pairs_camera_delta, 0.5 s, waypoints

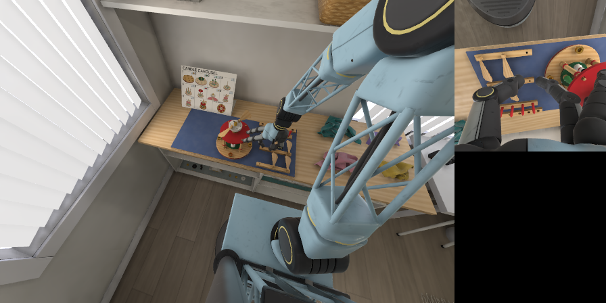R 219 -30 830, -8 48 88, -91 -39 12, 21, tips 0 -24 176, 30 124 157, 0 21 178, -30 124 157. Base. Camera 899, 0 -51 -86

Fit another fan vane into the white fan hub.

position x=+66 y=+86 z=+66 rotation rx=+0.0 ry=-3.8 rz=-6.6 grip=+1 thumb thumb_x=+0 thumb_y=+0 thumb_z=+0 index index_x=+0 index_y=+0 index_z=+0 middle middle_x=+0 middle_y=+0 middle_z=+0 ring ring_x=+0 ring_y=+0 ring_z=+0 | base forward=+0 left=+0 turn_left=+0.0
